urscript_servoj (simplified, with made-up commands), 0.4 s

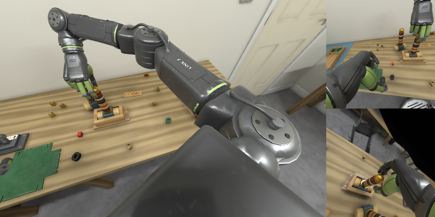R joints 95 9 -88 41 126 -111 -110, 516 -70 206, -1 0 -100, -87 50 1, 42, tips 15 18 124, 23 75 125, 6 75 125, -10 41 66, -21 39 60. L joints 92 73 -77 136 75 -65 76, 403 175 236, 0 -39 -92, -100 1 -1, 29, tips 16 -16 107, 16 -77 108, 6 -44 74, -10 -40 66, -21 -39 59. Torso joints 389. Base. Head -41 53. Camera 78 -47 549, 45 -40 -80, -66 -75 0
right: servoj([1.6564, 0.1595, -1.5424, 0.7178, 2.2060, -1.9319, -1.9188])
right: rq_move(142)
right: set_thumb([0.015, 0.018, 0.124])
right: set_index([0.023, 0.075, 0.125])
right: set_middle([0.006, 0.075, 0.125])
right: set_ring([-0.010, 0.041, 0.066])
right: set_little([-0.021, 0.039, 0.060])
left: servoj([1.6111, 1.2663, -1.3487, 2.3732, 1.3011, -1.1429, 1.3181])
left: rq_move(177)
left: set_thumb([0.016, -0.016, 0.107])
left: set_index([0.016, -0.077, 0.108])
left: set_middle([0.006, -0.044, 0.074])
left: set_ring([-0.010, -0.040, 0.066])
left: set_little([-0.021, -0.039, 0.059])
set_torso([0.389])
set_base([0.000, 0.000, 0.0000])
set_head([-0.7236, 0.9314])

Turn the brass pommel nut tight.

right: rq_move(173)
right: set_thumb([0.015, 0.024, 0.124])
right: set_index([0.023, 0.070, 0.125])
right: set_middle([0.006, 0.068, 0.125])
right: set_ring([-0.010, 0.040, 0.065])
right: set_little([-0.022, 0.039, 0.059])
left: set_thumb([0.015, -0.016, 0.107])
left: set_index([0.016, -0.078, 0.108])
left: set_little([-0.021, -0.039, 0.060])
set_base([0.000, 0.000, -0.0001])
